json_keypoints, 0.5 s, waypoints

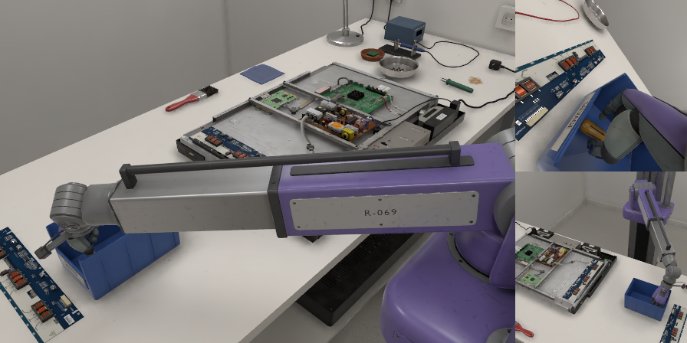R 724 390 852, -11 -20 -97, 99 -1 -11, 20, tips 15 21 122, 15 75 123, 6 36 86, -8 31 78, -18 32 70. Camera -45 626 1596, 57 -56 -59, -71 -70 -2
{"arm": {"points": [737.1, 414.3, 969.2, 704.6, 390.1, 854.6, 744.0, 389.6, 850.3], "thumb": [14.9, 20.8, 121.9], "index": [15.4, 74.7, 122.7], "middle": [6.2, 36.2, 86.4], "ring": [-8.5, 31.3, 78.0], "little": [-18.3, 32.1, 70.1]}}

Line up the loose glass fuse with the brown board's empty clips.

{"arm": {"points": [747.8, 383.4, 1077.7, 716.3, 359.6, 962.7, 755.6, 359.2, 958.8], "thumb": [14.8, 20.3, 122.1], "index": [15.2, 74.7, 122.6], "middle": [6.2, 36.2, 86.2], "ring": [-8.4, 31.1, 77.2], "little": [-18.1, 32.3, 70.6]}}
